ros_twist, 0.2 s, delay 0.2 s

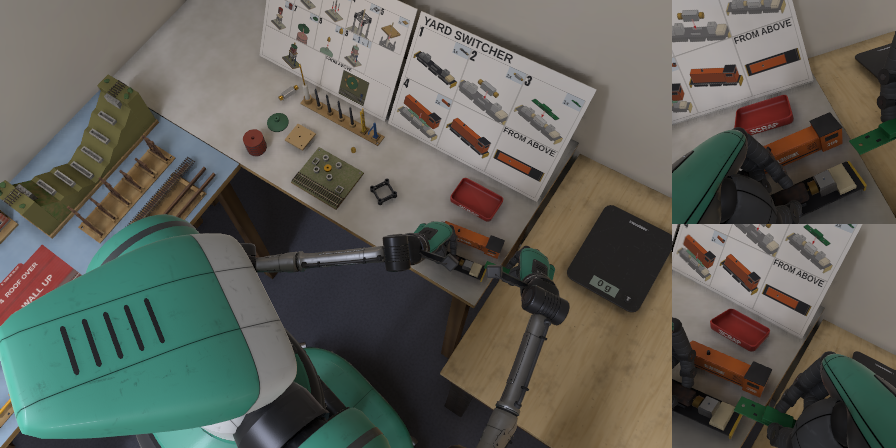R 557 -122 81, -12 32 -94, 94 35 0, 3, tips 15 34 124, 16 59 125, 6 46 62, -10 43 56, -22 41 51. L 510 -2 41, 13 -32 -94, -93 -36 0, 4, tips 15 -32 124, 16 -59 125, 6 -44 74, -10 -40 65, -21 -39 59. Base. Camera 80 -299 1349, 21 37 -90, 73 -67 -11

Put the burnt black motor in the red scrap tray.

right_twist: {linear: {x: 0.000, y: 0.000, z: 0.000}, angular: {x: 0.00, y: 0.00, z: 0.00}}
right_gripper: {position: 0.000}
right_thumb: {thumb_x: 0.000, thumb_y: 0.000, thumb_z: 0.000}
right_index: {index_x: 0.000, index_y: 0.000, index_z: 0.000}
right_middle: {middle_x: 0.000, middle_y: 0.000, middle_z: 0.000}
right_ring: {ring_x: 0.000, ring_y: 0.000, ring_z: 0.000}
right_little: {little_x: 0.000, little_y: 0.000, little_z: 0.000}
left_twist: {linear: {x: 0.157, y: 0.071, z: 0.037}, angular: {x: -0.04, y: 0.01, z: -0.17}}
left_gripper: {position: 0.000}
left_thumb: {thumb_x: 0.000, thumb_y: 0.000, thumb_z: 0.000}
left_index: {index_x: -0.002, index_y: 0.005, index_z: 0.003}
left_middle: {middle_x: 0.000, middle_y: 0.000, middle_z: -0.006}
left_ring: {ring_x: 0.000, ring_y: 0.000, ring_z: -0.011}
left_little: {little_x: 0.000, little_y: 0.000, little_z: 0.000}
cmd_vel: {linear: {x: 0.000, y: 0.000}, angular: {z: 0.00}}
